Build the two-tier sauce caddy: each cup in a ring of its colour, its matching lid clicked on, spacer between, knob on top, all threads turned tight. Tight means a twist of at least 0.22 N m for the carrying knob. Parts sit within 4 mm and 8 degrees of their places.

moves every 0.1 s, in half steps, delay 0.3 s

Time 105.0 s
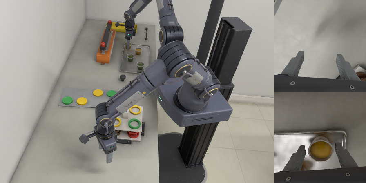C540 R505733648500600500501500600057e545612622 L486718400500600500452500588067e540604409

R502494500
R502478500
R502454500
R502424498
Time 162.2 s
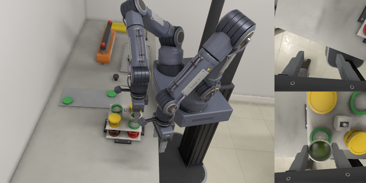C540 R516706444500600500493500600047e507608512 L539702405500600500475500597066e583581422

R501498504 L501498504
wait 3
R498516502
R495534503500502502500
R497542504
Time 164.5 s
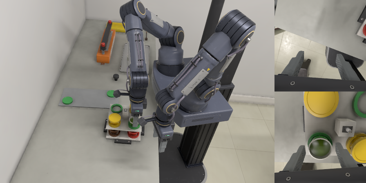C540 R515711445499600500493500600062e507610510 L539702405500600500475500597066e583581422

R491504608 L473498560
R491514610 L461498581
R492516612e498478581 L455498592
R494516615e502482582 L454498598
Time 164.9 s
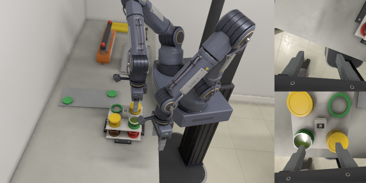C540 R514701459499600500493500600062e506600525 L538702408500600500475500597066e583581422

R493516610e508482579 L454498598
R493516610e515482578 L456498598
R492516612e519482576 L454498598
R492516614e523484577 L454500598
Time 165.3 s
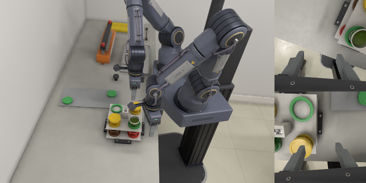C540 R512704483499600500493500600062e507595543 L529702426501600499476501597066e576581423

R493516610 L454500598
R493516610 L455498596
R493516610 L455498596
R495516611 L454498598
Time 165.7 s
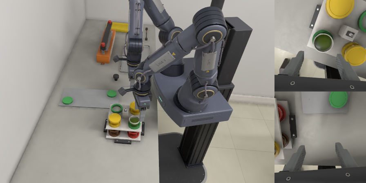C540 R511708506499600500493500600062e511591559 L519702447501600499475501597066e563582427

R493516608 L455500596
R493514610 L457500594
R495514609 L457498592e449522548
R499516611 L455498596
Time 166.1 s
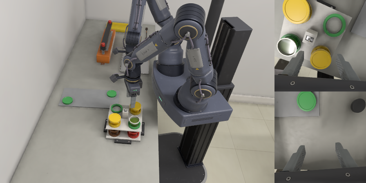C540 R509711530500600500493500600062e519589574 L509702467501600499475501597066e550584437

R499516609 L455500594
R501516610 L455500596
R503514608 L455504592
R505514611 L455514592
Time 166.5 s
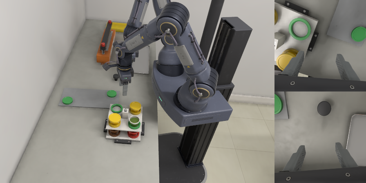C540 R508715553500600499493501600062e528587584 L499702488501600499475501597066e538589448

R505514609 L464538579
R507514607e522514538 L471566560
R509514609 L481586537502502502500
R509514607 L493594517
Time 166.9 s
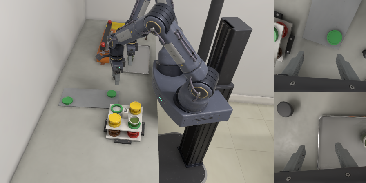C540 R508719577500600499494501600062e535588591 L489703508501600499475501597066e529596462

R507512587 L500580502
R505508564 L500560498
R504502537 L501534496
R504500513 L502512498
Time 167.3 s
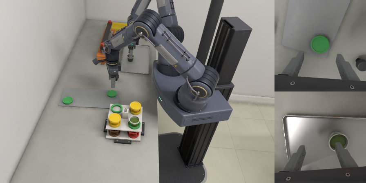C540 R509722600500600499494501600062e540591599 L484720518500600500476501597066e520608473

hold
hold
hold
hold
